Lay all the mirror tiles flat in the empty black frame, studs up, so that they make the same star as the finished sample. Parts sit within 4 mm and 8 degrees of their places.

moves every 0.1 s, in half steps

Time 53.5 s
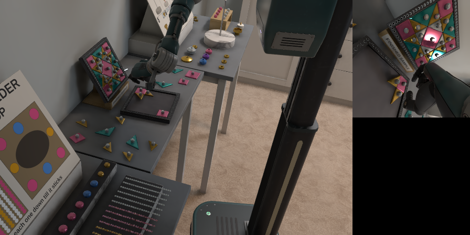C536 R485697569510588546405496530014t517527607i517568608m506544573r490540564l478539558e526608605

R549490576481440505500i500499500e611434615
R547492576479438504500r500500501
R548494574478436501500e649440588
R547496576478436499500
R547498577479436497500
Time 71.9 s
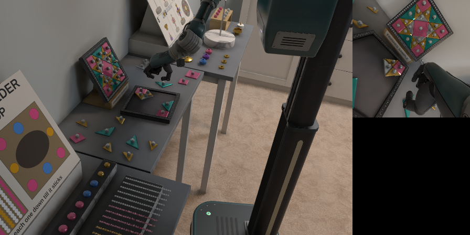C536 R498697580497599515402495517014t517526607i517567608m506543574r490541565l478540559e557602627

R534512557477558507500e534488513
R528520545483548508500r500499501l501500501e522492510
R519534526491528505500e507510499
R508542508497512501500
R503530499
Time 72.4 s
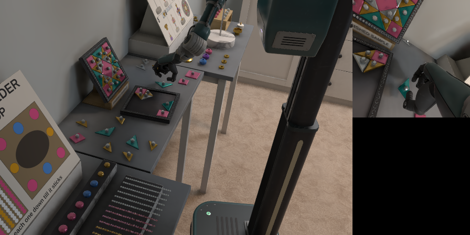C536 R504704589496600502414495551014t517526607i517567608m506543574r490540566l479539560e561602628

R501510498500500500500
hold
hold
R500512500t500503500i500497500
R498522499t500505500i500495500
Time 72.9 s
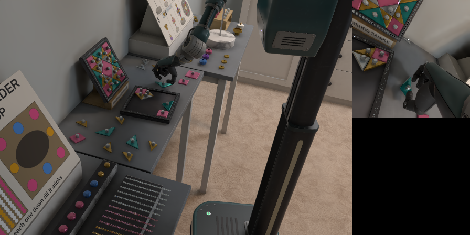C536 R504706589496600502414495551013t517527607i517567608m506543574r490540566l479539560e561604628

R498520499
R501512498t500503500i500495500
Ri501495500
Rt500502500i501495500
Rt500502500i500495500
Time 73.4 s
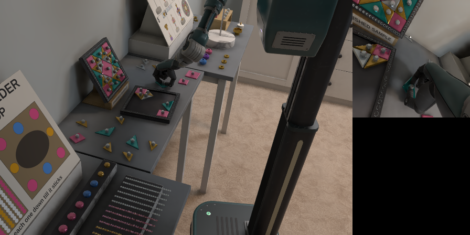C536 R504710589496600502414495551004t517532607i518559608m506543574r490540566l479539560e560606627

Rt500503500i500495500
Rt500499499i500499499
Rt501502498i501498498m500500499r500501498l500500498
Rt501503498i501497498m500500497r500500497
Rt501504498r500500497l500500497
